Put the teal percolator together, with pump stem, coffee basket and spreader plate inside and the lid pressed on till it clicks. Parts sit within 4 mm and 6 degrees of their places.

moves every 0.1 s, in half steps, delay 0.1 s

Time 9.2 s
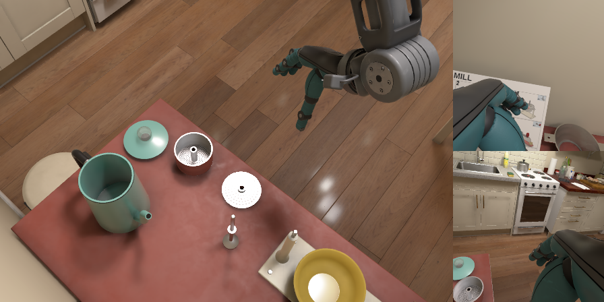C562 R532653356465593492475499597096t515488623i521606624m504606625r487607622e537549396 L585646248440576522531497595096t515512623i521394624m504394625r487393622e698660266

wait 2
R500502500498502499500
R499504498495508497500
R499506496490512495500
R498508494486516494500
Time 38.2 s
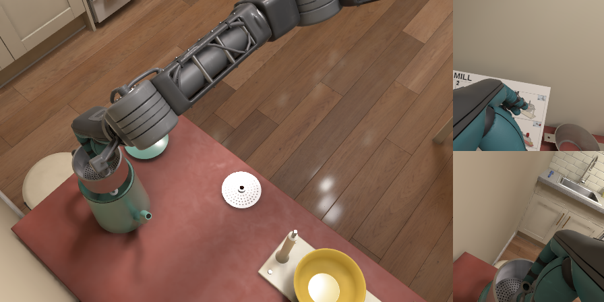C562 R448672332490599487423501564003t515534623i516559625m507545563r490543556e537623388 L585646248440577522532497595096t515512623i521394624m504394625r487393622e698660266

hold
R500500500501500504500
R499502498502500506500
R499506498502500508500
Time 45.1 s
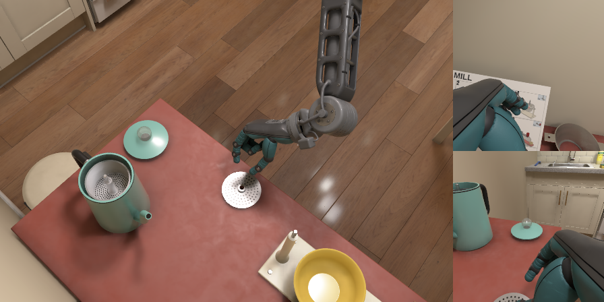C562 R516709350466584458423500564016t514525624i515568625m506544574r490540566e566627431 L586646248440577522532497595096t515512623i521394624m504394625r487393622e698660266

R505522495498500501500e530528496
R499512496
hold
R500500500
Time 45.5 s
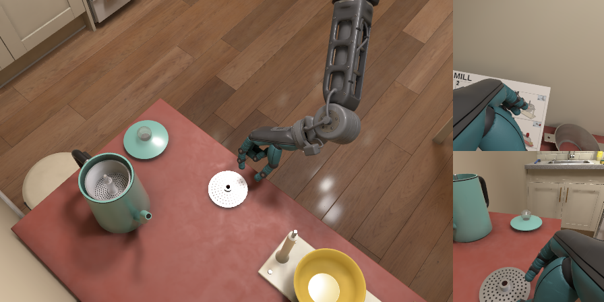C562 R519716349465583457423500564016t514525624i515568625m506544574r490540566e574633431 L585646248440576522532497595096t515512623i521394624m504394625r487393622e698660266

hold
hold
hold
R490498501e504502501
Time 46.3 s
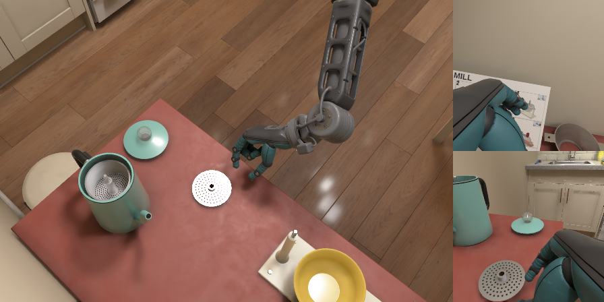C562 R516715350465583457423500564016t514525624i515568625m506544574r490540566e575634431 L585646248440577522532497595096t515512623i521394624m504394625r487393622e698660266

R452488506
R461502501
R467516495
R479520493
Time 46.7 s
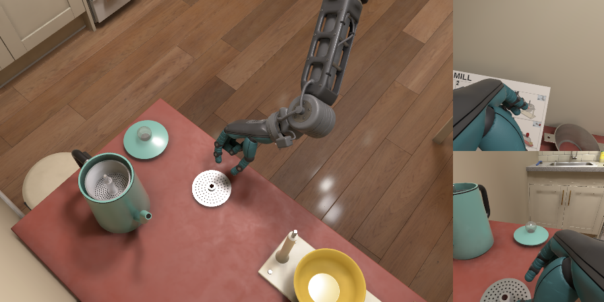C562 R505712351465583457423500564016t514525624i515568625m506544574r490540566e571632430 L585646248440576522532497595096t515512623i521394624m504394625r487393622e698660266

R490516493
hold
R499504498
R500500500
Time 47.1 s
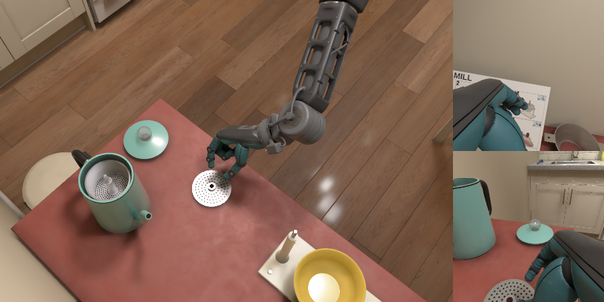C562 R502716350465583457423500564016t514525624i515568625m506544574r490540566e571635428 L585646248440577522531497595096t515512623i521394624m504394625r487393622e698660266

hold
R500500500
R495508497
R491518490
R489526484e497522476
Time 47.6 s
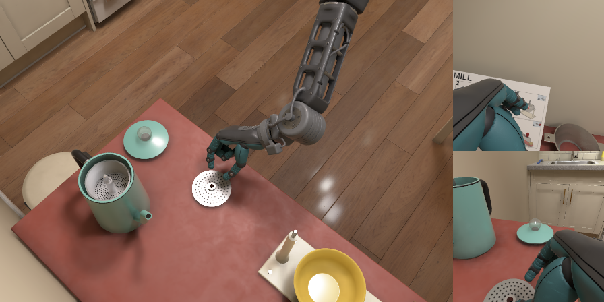C562 R502716350465583457423500564016t514525624i515568625m506544574r490540566e571636427 L585646248440577522532497595096t515512623i521394624m504394625r487393622e698660266

R487530483501502502500e498524471
R487530485
R490526486
R493518490
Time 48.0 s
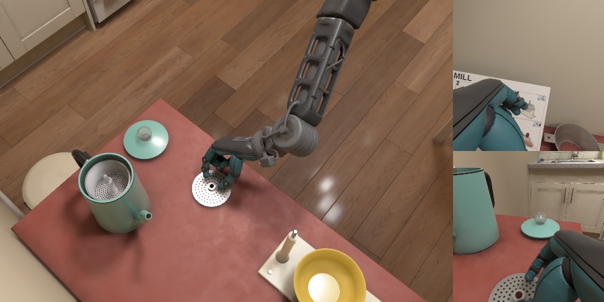C562 R499722347464583457423500564016t514525624i515568625m506544574r490540566e571641422 L585646248440577522531497595096t515512623i521394624m504394625r487393622e698660266

R494512493
hold
hold
R502504499
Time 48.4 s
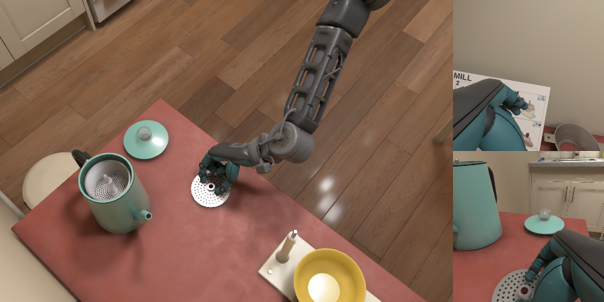C562 R497725345464583457423500564015t516526624i515568625m506544574r490540566e572643419 L585646248440576522532497595096t515512623i521394624m504394625r487393622e698660266

hold
Rt499504500i500496500
hold
Rt499504500i500496500
Rt499504500i500496500
R501504502t499504500i500496500
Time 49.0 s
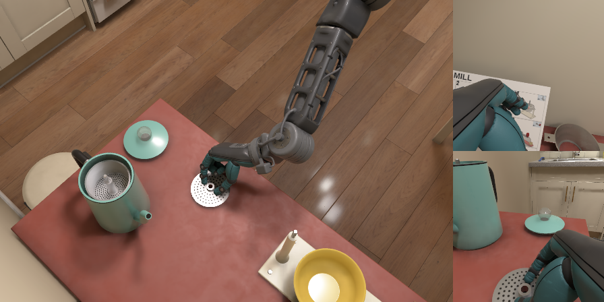C562 R498725344464583457423500564011t516528624i516565625m506544574r490540566e572643419 L585646248440577522532497595096t515512623i521394624m504394625r487393622e698660266

Rt499504500i500495500
Rt498505500i500495500
Rt499506500i499500500
Rt499506500i500501500
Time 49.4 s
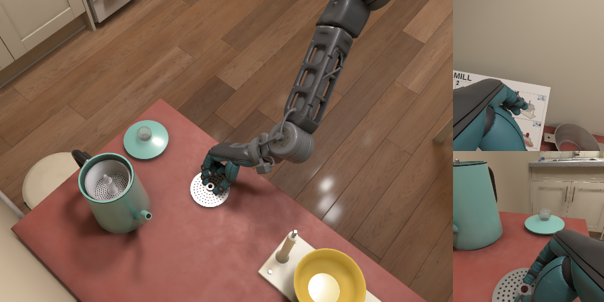C562 R497725344464583457423500564008t517530625i516562626m506544574r490540566e572643419 L585646248440576522532497595096t515512623i521394624m504394625r487393622e698660266

Rt499507499
Rt499504499i501495499
Rt498507497i501490497m500500498r500500499
Rt499509497i502488497m500500497r500500497
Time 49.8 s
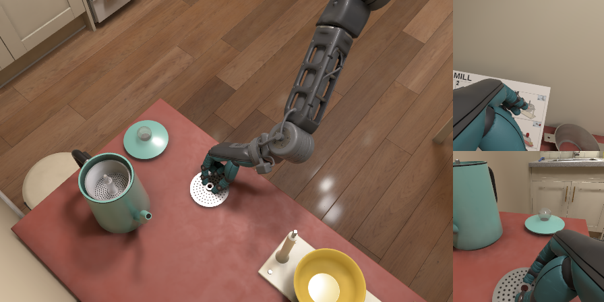C562 R497725344463583457423499564004t517533625i516561626m506544574r490540566e572643419 L585646248440576522532497595096t515512623i521394624m504394625r487393622e698660266

Rm500500497
Ri501490497m500500497r500500497
Rm500500497r500500497
R502502499
R502496501t499510497m500500497r500500497
R502484501
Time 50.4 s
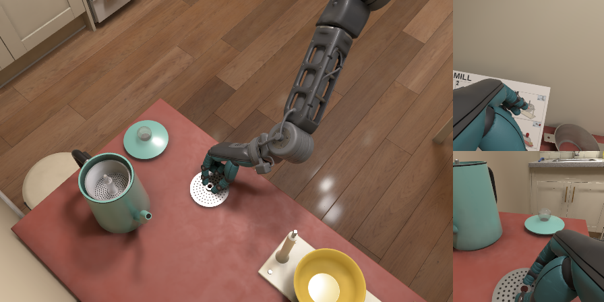C562 R497725344463583457423499564004t517533625i515560626m507544569r490540561e572643419 L585646248440576522532497595096t515512623i521394624m504394625r487393622e698660266

R498466501t500509498i501492498m500500497r500501497
R496452499t501506499i501495499m500500497e485474519
R493434498t501505499m500500499r500501500e477466523
R487420498m500500501r500500502e476462524
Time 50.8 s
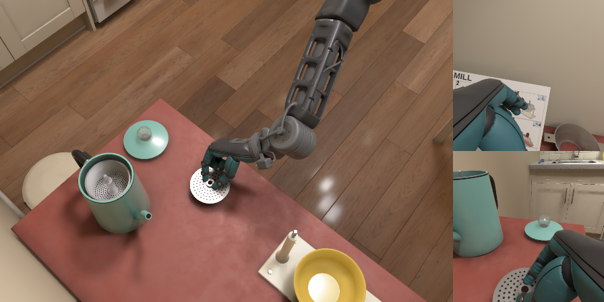C562 R497718345464583457424499564004t515533625i515561626m507544566r490541558e570640422 L585646248440576522532497595096t515512623i521394624m504394625r487393622e698660266

R478412496m500500502e471458521
R471408492e467456516
R459408489e465458508
R451414487e465462500
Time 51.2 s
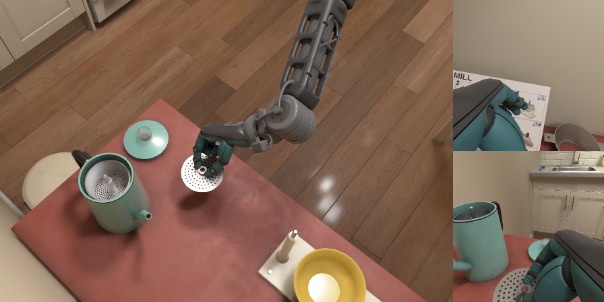C562 R494702344463583457424499564004t515533625i516561626m507544567r490541559e564631426 L585646248440576522532497595096t515512623i521394624m504394625r487393622e698660266

R437422485e464470491
R429434483e464478483
R420446481
R413460479
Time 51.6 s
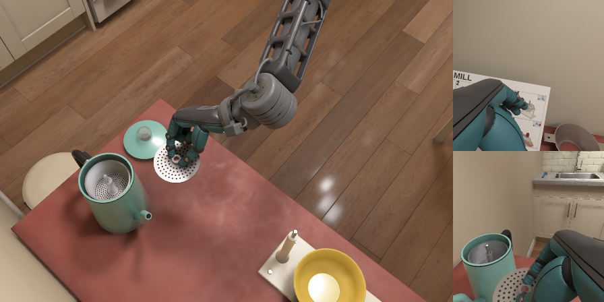C562 R480683341464583457424499564004t515533625i516561626m507544567r490541559e556624424 L585646248440577522531497595096t515512623i521394624m504394625r487393622e698660266

R410474478
R413486479t502505498m500500501r500500501
R422498481
R433506484498498501500t502507498i501493498
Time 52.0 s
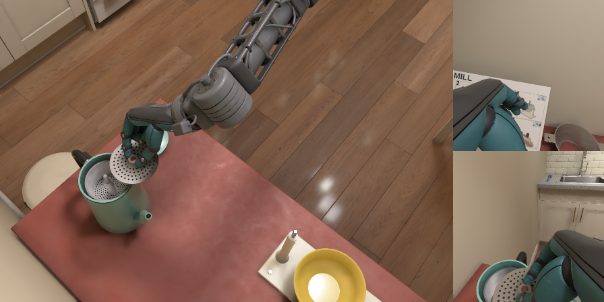C562 R460677336464583458424500564004t516533625i516561626m507544567r490541560e550627414 L585646248440577522531497595096t515512623i521394624m504394625r487393622e698660266

R446512486t501508498i501492497m500500499r500501499
R458514491t501509498i501491497m500500498r500501498
R473514493t501510497i501491497m500500497r500501497
R484512496t501509498i501492498
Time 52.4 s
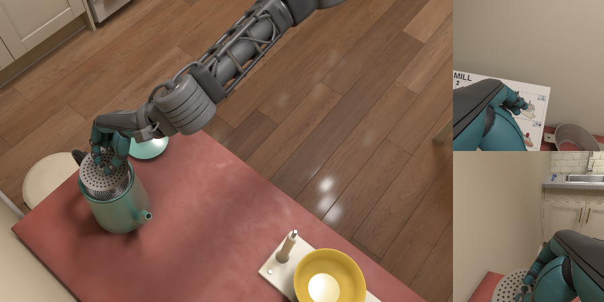C562 R448678333464583457423500564004t517533625i516560626m507544567r490542559e546630405 L585646248440577522531497595096t515512623i521394624m504394625r487393622e698660266

R493508498t501506499i501495499r500500499
Rt501505499m500500501r500499501
Rm500500502r500499502
hold
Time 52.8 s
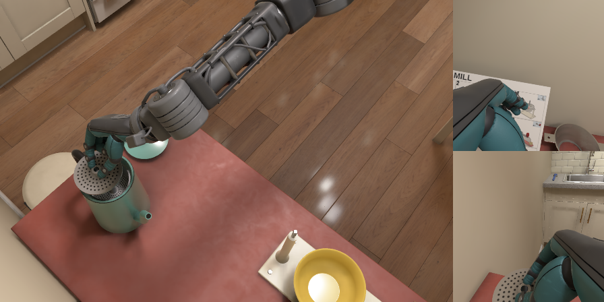C562 R446680333464583457423500564004t517533625i516561626m507544565r490542558e546631402 L585646248440577522532497595096t515512623i521394624m504394625r487393622e698660266

R502500501
R504502501501502502500e500494506
R509504502e500496508
R511504501499500504500m499500501r500500501
R513506501
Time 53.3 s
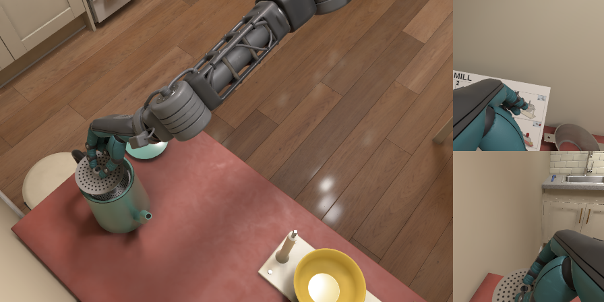C562 R447680333463582457424499564004t517533625i516561626m507544567r490542559e546630403 L585646248440577522532497595096t515512623i521394624m504394625r487393622e698660266

R508508500
R502512499
R500514500
R500512500
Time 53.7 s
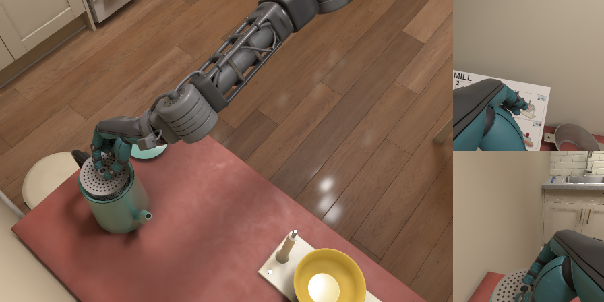C562 R448682333462582457423498564004t517533625i516561626m506544567r490542560e547631404 L585646248440577522532497595096t515512623i521394624m504394625r487393622e698660266

R500512500
R500510500
R500506500
hold
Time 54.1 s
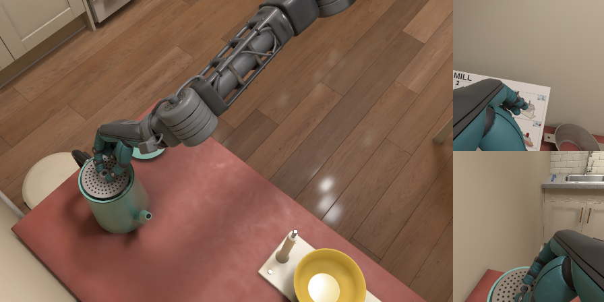C562 R448685333462582457423498564004t517533625i516561626m506544567r490542560e548632403 L585646248440577522532497595096t515512623i521394624m504394625r487393622e698660266

hold
R500506500
R500512500
R500514500501500502500
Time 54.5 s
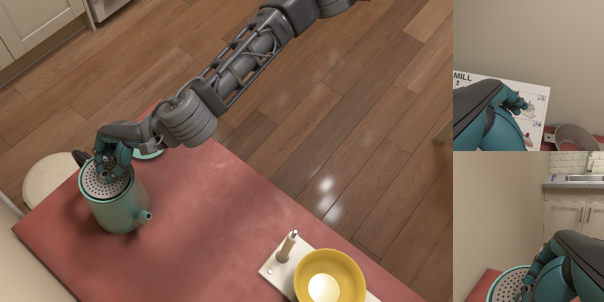C562 R448686333462582457423498564004t517533625i516561626m506544567r490542560e548633403 L585646248440577522532497595096t515512623i521394624m504394625r487393622e698660266

R500514500
R500512500
R500508500
hold
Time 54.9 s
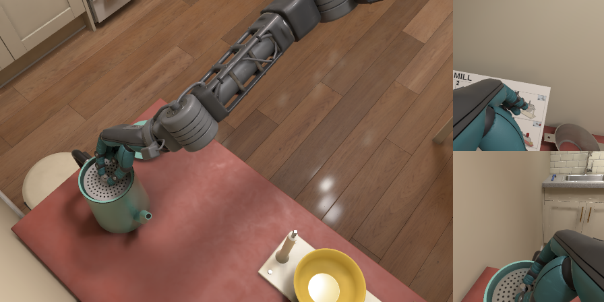C562 R448689333461581457423497564004t517533625i516561626m506544567r490542560e548634402 L585646248440577522532497595096t515512623i521394624m504394625r487393622e698660266

hold
R500502500t499504499i500495499
Rt500501500i500498500
Rt500499500i500501500
Rt500497500i500503500
Rt500495500i500505500
Rt498491499i499509499m500500502r500499503
